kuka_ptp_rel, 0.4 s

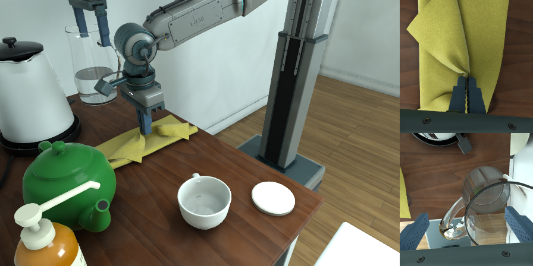R joints 33 -2 78 -2 -111 0, 657 -221 197, 0 0 -100, 0 -100 0, 110. L joints 44 -17 27 -9 -73 12, 680 14 27, -3 -5 -100, -4 -100 5, 3. Torso joints 931. Camera 982 500 392, -59 -58 -56, -71 71 1

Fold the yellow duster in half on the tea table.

L: PTP_REL {A1 0.22, A2 -0.08, A3 -0.45, A4 0.22, A5 0.31, A6 0.06}
L: GRIP(3.7)
